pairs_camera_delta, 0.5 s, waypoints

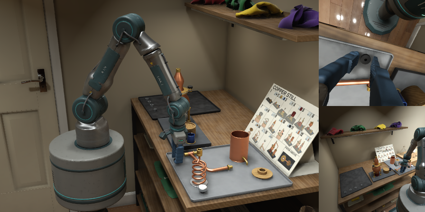R 74 221 1642, -2 86 51, -23 -50 84, 34. Base. Camera 825, -2 -93 -36

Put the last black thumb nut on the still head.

position x=+0 y=+9 z=+2 | base forward=+0 left=+0 turn_left=+0.0
